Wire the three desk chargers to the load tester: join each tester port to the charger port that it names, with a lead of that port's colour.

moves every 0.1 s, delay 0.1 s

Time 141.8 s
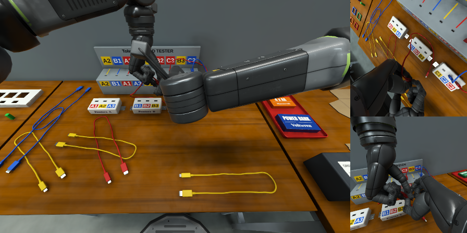C550 R490565335446572545550485585003t517534607i518559609m506544574r490540566l479539560e579519289 L490562334558578476580440501000t510460624i517444626m506455563r490457556l478458551e427517290 E500536

Rt501503497i502493496m501500497r500500498l500500497
Rt501505497i502491496r500500497l501500497 Lt506486496i501515495
R500499499m500500497 Lt506491497i500510496m500500502r500501502l500501501
Rm500500497r500500497l501501498 Lt506502499i499500498m500501504r500502506l501502506
Rm500500497r500500497l501500498 Lt505510500i499493499m500501509l501502505
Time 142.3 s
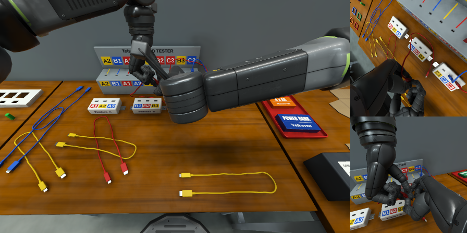C550 R490565335446572545550485585002t518534606i519558608m506544571r490540563l479539557e579519289 L490562334558578476580440501000t509461624i516443626m506456564r490458557l478459552e427517290 E500536

Rm500500497l500500498 Lt506511500i499492499m500501505
Rt500506497m500500497r500500497l500500498 Lt504510500i499492500m500500503r500500502l500500502
Lt503508500i500496500m500500502r500500502
Rm500500497r500500497l500501498 Lt502507501i500499500m500501503l500500502
L501498498t501506501i500501500m500500502r500500502
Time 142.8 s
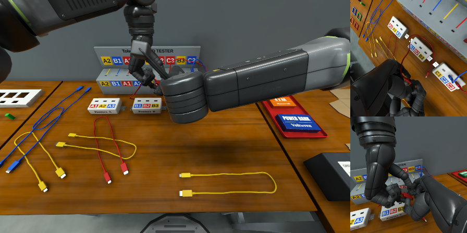C550 R490565335446572545550485585002t517534606i519557608m506544566r491540559l479540554e580519289 L490562334558578476580440501009t516470623i515434625m507457571r490459563l478461557e427517290 E500536

L498495491m500500502r500500502l501500502
Rm500501498r499501499l500501499 L495491485t501506501r500500502
L493490483502503498500t500505502
L492492486504506496500t499505502
Rr500502499l500501499 L491497491507510493500t498502501e475499490
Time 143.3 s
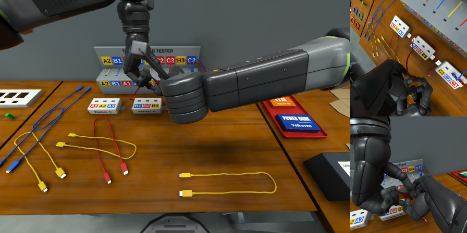C550 R490565335446571545550485585003t517534606i519557608m506545563r490541557l478541552e579519290 L488560330559577476579439498014t517475625i515435625m507457574r490459566l479461559e423515288 E500536

L491499496509513491500t498498500
L491500498510515490500t499495499
L491500499511515490500
L491500499511514490500
L491500499510513491500
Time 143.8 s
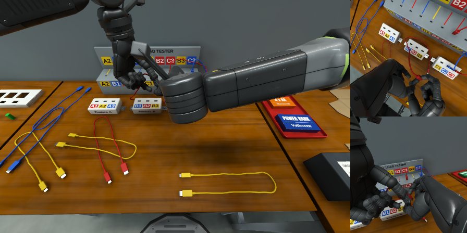C550 R490566335446572545550485585003t517534606i519557608m506545563r490542556l478542551e579519290 L484559329565572474566430472011t515472624i515435625m507457574r490459566l479461559e411517284 E500536

L493500498508511493500
L496500499506508495500
L498499499503505497500
hold
hold
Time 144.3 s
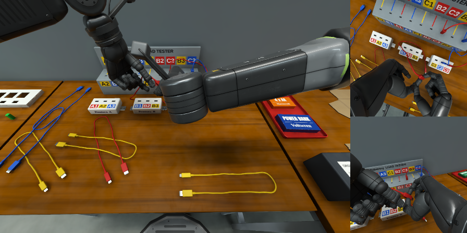C550 R490566335446572545550485585003t517534606i519557608m506545563r490542556l478542551e580519290 L482560329568568472554428456011t515472624i515435625m507457574r490459566l479461559e402521281 E500536

L501499499500500500500
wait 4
L502499499
hold
hold
hold
L505499503500497499500t500498500i500502500
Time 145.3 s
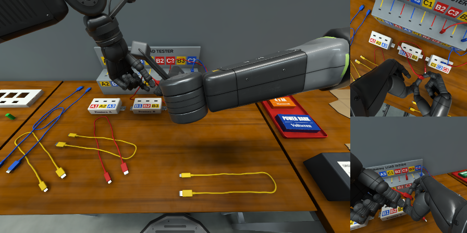C550 R490566335446572545550485585003t517534606i519557608m506545563r490542556l478542551e579519290 L482560329568568472554428456011t515472624i515435625m507457574r490459566l479461559e402522281 E500536

L510500508500495498500t500497499i500503499
L513502511500494498500t500499500i500501500
L513502511500496498500t500497499i500502499
L511501509500498499500t500494499i501506499m500499498r500500498l500500498
L509500508t499500500i500499500m500499500r500501500l500501500
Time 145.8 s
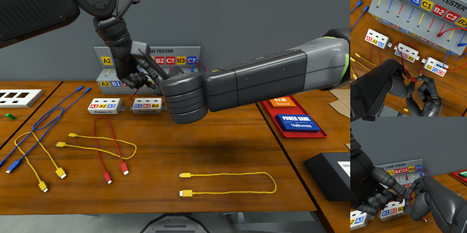C550 R490566335446572545550485585003t517534606i519557608m506545563r490542556l478542551e579519290 L486561333571566476555426460006t516469624i515437625m507457574r490459566l479461559e405522284 E500536

Lt500497500i500503500m500500499l500500499
Lt499503501i499497501m500500502l500500501
Lr500500501
Lt500498501i500502501
Lt500496500
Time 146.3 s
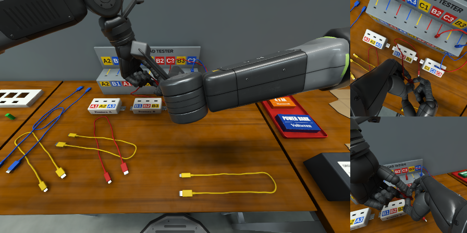C550 R490566335446572545550485585003t517534606i519557608m506545563r490542556l478542551e579519290 L488561335571566476555426460006t515468624i515438625m507456574r490460566l478461559e408522285 E500536

Lt500495500i501505500
Lt500495500i501506500
Lt500496500i501506500
Lt500499499i500503499
Lt500492498i501509497m500500499r500500499l501500499
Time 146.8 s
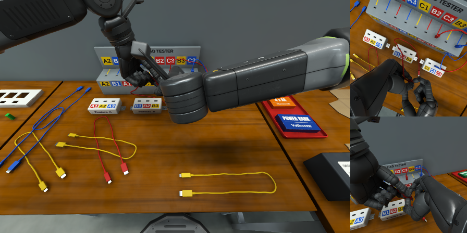C550 R490566335446572545550485585003t517534606i519557608m506545563r490542556l478542551e580519290 L488561335571566476555426460000t515464625i516443627m507456575r490460566l478461559e408522285 E500536

Lt501487496i502514495m500500497r500500497l501500497
Lt501485496i502515495
Lm500500497r500500497
Rt501503498i500496498 Lt501486495m500500497r500500497l501499498
Rt500500499i500499500 Lm500500497l501499498
Rt500499500i500501500 Lm500500497r500500497l500499498
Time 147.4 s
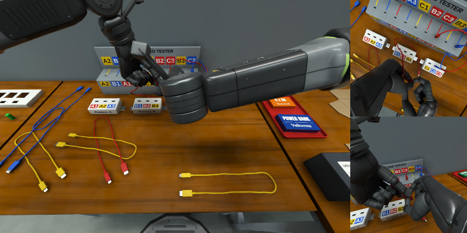C550 R490566335446572545550485585003t517534606i519557608m506545563r490542556l478542551e580519290 L488561335571566476555426460000t515462625i516443626m507456571r490460562l479461556e408522285 E500536

Rt500498500i501502500
Rt500497500i500503500 Lm500500497r500499497l500500498
Rt500497500i500503500
Rt499492500i498509500m500499504r500500503l501498502 Li503515495m500500497r500499498l500499498
Rt499495500m500498507r500499504l500499503
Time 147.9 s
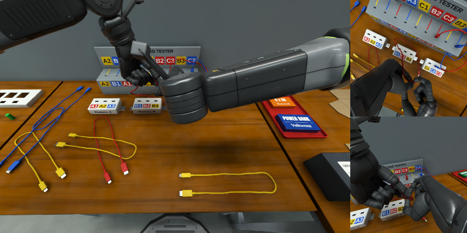C550 R490566335446572545550485585008t518530606i519561608m506545563r490542556l478542551e579519290 L488561335571566476555426460000t514462624i516443626m507456566r490460558l479460553e408522285 E500536

Rt500497500m500498507r500497504l501498506 Lm500500497r500499498
Rm500499507r500499505l500499504
R503497497i500500499r500499505
R508494494m500500503r500500504l500500502 Lm500499499r499498499l500499499
R513492490
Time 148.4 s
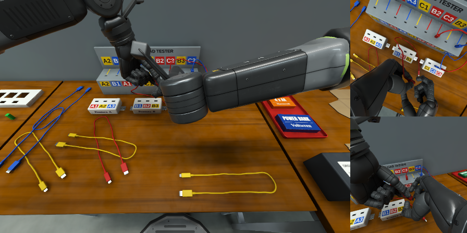C550 R490566335446572545550485585015t517525606i517568608m506543572r490540563l478540557e580519290 L488561335571566476555426460000t514462624i517443626m507456563r490459556l478459552e408522285 E500536

R517495488r500500502l500500502 L501498499
R518499489
R516502491m500500501
R512503494l501499501
R506502496
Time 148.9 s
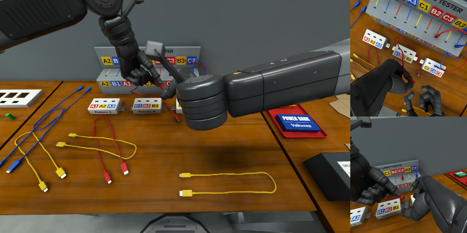C550 R497564331446571545550485585015t517526606i517568607m506543574r490540566l478540559e587519287 L488561335571566476555426460000t514462624i517443626m507455562r490457556l478458551e408522285 E500536

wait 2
R500499499
hold
R501499499
L500499500501500501500
R504498499499499500500 L500498506503503503500
R508498499499497500500e512500494 L500497512506506505500
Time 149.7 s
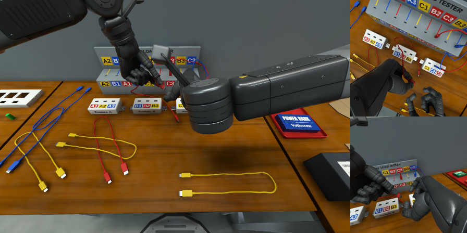C550 R499565330446572545550485585015t517526606i517568607m506543574r490540566l479539560e588519286 L488561335571566476555427460000t514462624i517443626m507455562r490457556l478458551e408522285 E500536

R512497500499496501500e519501491 L500495519508510508500
R513497500499495501500 L500495524510512510500
R515496501498494501500 L500495526512513511500
R516495502498493501500 L500495527512513511500e523492506
R518495501498492501500 L499494526512513511500
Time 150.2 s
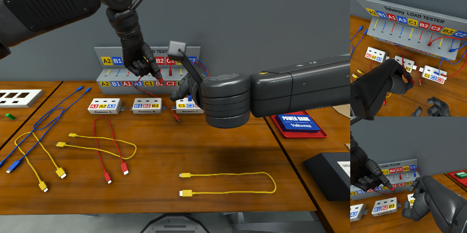C550 R504564330443572539545487589015t517526606i517568607m506543574r490540566l479539560e597520282 L487560344558578475555440442000t514462624i517443626m507455562r490457556l478458551e416520288 E500536

R519495501498492501500 L499494526512513511500
R520495501498492501500 L499495526512513511500
R520495502498492502500 L499495526512514511500
R521495502498491501500e526507478 L499495526512514511500
R521496502497491501500 L499495526513513511500
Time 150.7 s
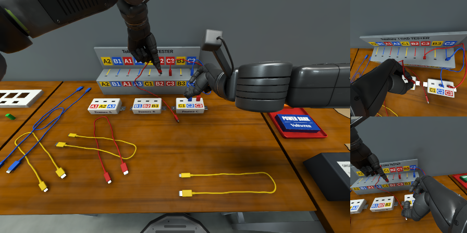C550 R512563331437572529533491594015t517526606i517568607m506543574r490540566l479539560e610524274 L486558358538591481549463421000t514462624i517443626m507455562r490457556l478458551e425518290 E500536

R520496501497491501500 L499495525513513511500
R520496501497492501500 L499496525512513511500
R519496502498492501500 L498496526512513511500
R518495502498492501500 L498497526512513511500
R517496502498493501500 L498499525512514510500
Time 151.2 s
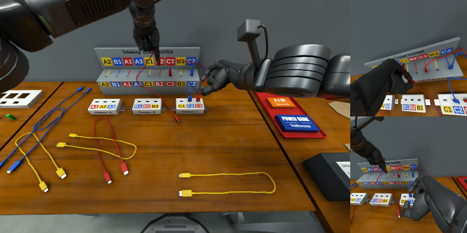C550 R522561332432572516519496598015t517526606i517568607m506543574r490540566l479539560e620528264 L485557371517598493534488407000t514462624i517443626m507455562r490457556l478458551e432518292 E500536

R515496501498494501500 L499506523511513510500
R512496500498494501500 L498521518509510508500e502509505
R509497500499495501500e504501493 L498535512507507505500
R508497500499496500500e503501495 L498536505
R506497500500497500500e502500496 L498527501
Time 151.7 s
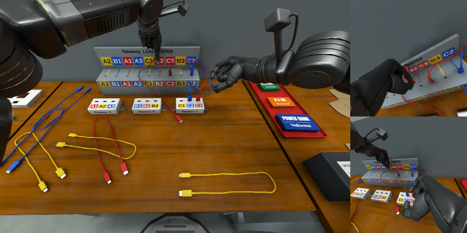C550 R529560332430571507509500600015t517526606i517568607m506543574r490540566l479539560e625530258 L484564382502600507516507401000t514462624i517444626m507455562r490457556l478458551e434521294 E500536

R504497499 L499514499
R502499499500499500500 L499506499
hold
hold
hold
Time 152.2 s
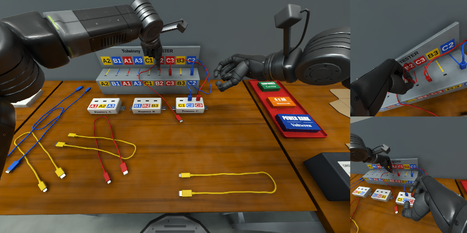C550 R531559332430571504506500600015t517526606i517568607m506543574r490540566l479539560e626530256 L484572383502600509515508401000t514462624i517444626m507455562r490457556l478458551e432524295 E500536

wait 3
R498498499
L498499498
hold
hold
L499498499
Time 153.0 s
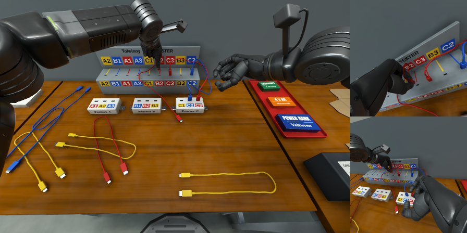C550 R531559332430571504506500600015t517526606i517568607m506543574r490540566l479539560e626530256 L484572382502600508515508401000t514462624i517444626m507455562r490457556l478458551e432524295 E500536

hold
L499499499
L499504499500498500500
L500508499500496500500
L500510499500495500500
L500509499
L499507499500498499500
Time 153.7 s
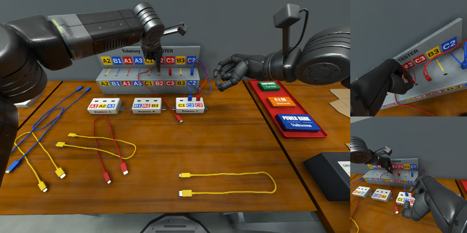C550 R531559332430571504506500600015t517526606i517568607m506543574r490540566l479539560e626530256 L484574382502600508519508402000t514462624i517444626m507455562r490457556l478458551e433525295 E500536

L499506499
L498504499
L499504498
L499504499
L499503499
